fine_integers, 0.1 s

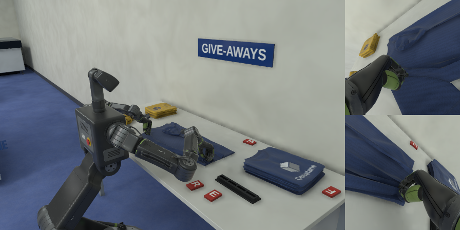R 525 -236 28, 1 0 -100, 100 -1 1, 0, tips 18 50 120, 22 59 126, 5 53 124, -13 51 122, -28 53 109. L 428 244 53, 0 0 -100, -94 -34 0, 0, tips 14 -49 117, 24 -48 125, 3 -48 124, -13 -51 122, -28 -52 109. Base. Camera -450 -1340 828, 53 78 -34, 82 -58 -3
52501,-23648,2787,22242,22106,69,0,1770,5004,12006,2223,5916,12602,518,5331,12384,-1256,5068,12178,-2756,5257,10912,42815,24450,5330,25721,-17988,70,0,1398,-4885,11686,2419,-4805,12499,328,-4771,12424,-1258,-5103,12158,-2788,-5245,10941,0,0,0

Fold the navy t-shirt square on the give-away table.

52647,-23634,2690,22236,22113,79,0,2165,8079,9890,1945,3167,11304,444,4434,11923,-1256,5116,12179,-2748,5253,10913,42963,24432,5253,25712,-17989,62,0,1004,-4312,11865,2516,-5225,12641,331,-5024,12515,-1257,-5108,12157,-2782,-5251,10941,-397,1,1
